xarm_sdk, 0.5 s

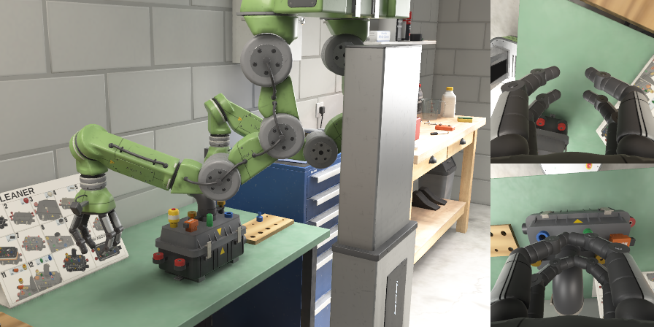R 374 -11 1015, 0 1 -100, 3 100 1, 0, tips 18 -8 141, 18 2 139, -18 7 141, -18 -3 140. L 424 410 977, 0 -1 -100, 95 31 0, 32, tips 18 24 146, 18 -24 147, -18 -24 147, -18 24 147. Base. Camera -582 1256 1480, 55 -80 -23, -83 -56 1
right.set_servo_cartesian([374.0, -11.3, 1014.6, 179.6, 0.2, 178.4])
right.set_gripper_position(0)
right.move_thumb(17.9, -7.6, 141.5)
right.move_index(18.4, 1.9, 139.0)
right.move_middle(-18.4, 6.7, 141.1)
right.move_ring(-18.4, -2.9, 139.8)
left.set_servo_cartesian([423.8, 410.0, 976.9, -179.8, 0.3, 107.8])
left.set_gripper_position(218)
left.move_thumb(18.3, 24.1, 146.3)
left.move_index(18.4, -24.3, 146.8)
left.move_middle(-18.4, -24.3, 146.9)
left.move_ring(-18.4, 24.3, 146.5)
base.move(0.0, 0.0, 0.0)

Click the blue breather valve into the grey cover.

right.set_servo_cartesian([435.2, -124.7, 1029.1, 180.0, -0.1, 166.5])
right.set_gripper_position(154)
right.move_thumb(18.0, -18.6, 146.3)
right.move_index(18.4, 18.8, 146.3)
right.move_middle(-18.4, 18.4, 146.7)
right.move_ring(-18.4, -19.7, 146.5)
left.set_servo_cartesian([421.9, 410.0, 977.5, -180.0, 0.3, 107.8])
left.set_gripper_position(217)
left.move_thumb(18.3, 24.4, 146.3)
left.move_index(18.4, -24.2, 146.8)
left.move_middle(-18.4, -24.7, 146.6)
left.move_ring(-18.4, 24.7, 146.3)
base.move(-0.2, 0.1, 0.0)
